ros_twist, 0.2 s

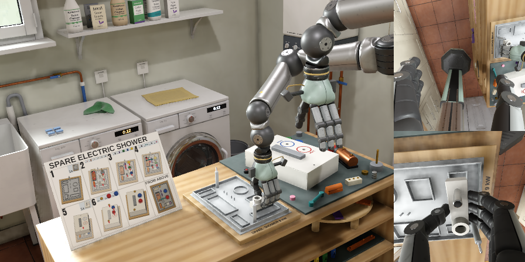R 484 -324 79, 0 3 -100, -24 97 3, 26, tips 0 -23 144, 23 21 146, 0 21 146, -23 21 146. L 484 -28 438, 0 0 -100, 0 -100 0, 126, tips 0 76 145, 23 -74 147, 0 -74 147, -23 -74 147. Base. Camera 1073 896 903, -27 -88 -38, -95 31 -6

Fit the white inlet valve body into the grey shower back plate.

right_twist: {linear: {x: 0.000, y: 0.004, z: -0.028}, angular: {x: 0.00, y: 0.00, z: 0.00}}
right_gripper: {position: 0.012}
right_thumb: {thumb_x: 0.000, thumb_y: 0.000, thumb_z: 0.000}
right_index: {index_x: 0.000, index_y: 0.000, index_z: 0.000}
right_middle: {middle_x: 0.000, middle_y: 0.000, middle_z: 0.000}
right_ring: {ring_x: 0.000, ring_y: 0.000, ring_z: 0.000}
left_twist: {linear: {x: -0.002, y: -0.001, z: 0.000}, angular: {x: 0.00, y: 0.00, z: 0.00}}
left_gripper: {position: 0.126}
left_thumb: {thumb_x: 0.000, thumb_y: 0.000, thumb_z: 0.000}
left_index: {index_x: 0.000, index_y: 0.000, index_z: 0.000}
left_middle: {middle_x: 0.000, middle_y: 0.000, middle_z: 0.000}
left_ring: {ring_x: 0.000, ring_y: 0.000, ring_z: 0.000}
cmd_vel: {linear: {x: 0.000, y: 0.000}, angular: {z: 0.00}}
